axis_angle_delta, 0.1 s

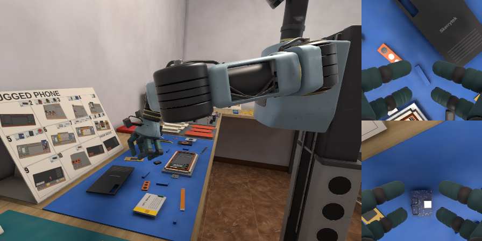R 555 -75 31, 23 -11 -97, -42 -91 0, 33, tips 19 -25 110, 19 25 110, -19 25 110, -19 -25 109. L 476 150 60, 15 22 -97, 81 -59 -1, 20, tips 19 18 109, 19 -18 109, -19 -19 109, -19 19 109. Base. Camera 238 708 326, 20 -96 -21, -97 -21 6

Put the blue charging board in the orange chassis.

right position: 0.4 -0.3 -0.3; rotation: -0.15 -0.72 -0.68 0.7; thumb: 0.0 0.0 0.0; index: 0.0 -0.1 0.1; middle: 0.0 0.0 0.0; ring: 0.0 0.0 0.1
left position: 0.0 -0.3 -0.3; rotation: -0.85 -0.49 -0.20 0.3; gripper: 2.0; thumb: 0.0 0.0 0.0; index: 0.0 0.0 0.0; middle: 0.0 0.0 0.0; ring: 0.0 0.0 0.0
base: 0.0 0.0 0.0
